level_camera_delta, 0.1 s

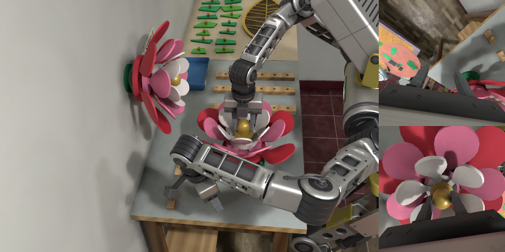R 82 900 927, 0 100 0, 98 0 -19, 41. L -25 874 639, 23 97 8, -36 0 93, 60. Base. Camera 1086, -7 69 72, 100 10 0

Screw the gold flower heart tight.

R500499499500443500510 L500500500 B500500500
